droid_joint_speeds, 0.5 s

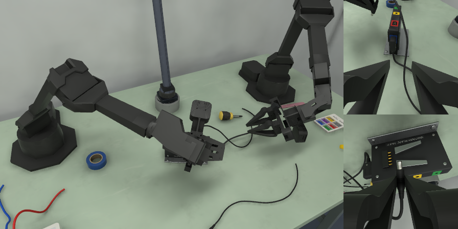R joints 41 42 58 42 99 -106, 336 -50 117, -65 31 -69, -52 -85 10, 9. L joints 25 17 108 63 72 62, 340 145 123, -36 -77 -52, -91 41 2, 26. Camera 778 -288 646, -71 28 -64, 36 93 1

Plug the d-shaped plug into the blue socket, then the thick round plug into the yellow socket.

[-0.02, 0.10, -0.08, 0.33, 0.20, -0.12, 1.00, 0.00, 0.00, 0.00, 0.00, 0.00, 0.00, 0.61]
